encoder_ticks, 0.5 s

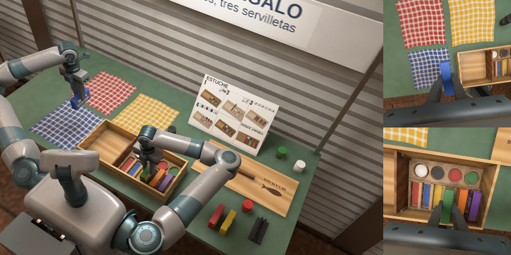R joints 88 16 -89 121 89 -91 105, 440 8 92, 0 0 -100, -1 -100 0, 27. L joints 122 68 -105 106 105 -101 38, 520 450 266, 0 0 -100, 0 -100 0, 27. Torso joints 693. Base. Camera -221 -472 1390, 59 26 -77, 49 -87 8
3049,2234,1038,3426,3055,1010,3242,27,3438,2821,856,3250,3248,898,2479,27,693,0,0,2048

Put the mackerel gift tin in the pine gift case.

3042,2239,1032,3428,3045,1013,3240,21,3438,2821,856,3250,3248,897,2479,21,693,0,0,2048
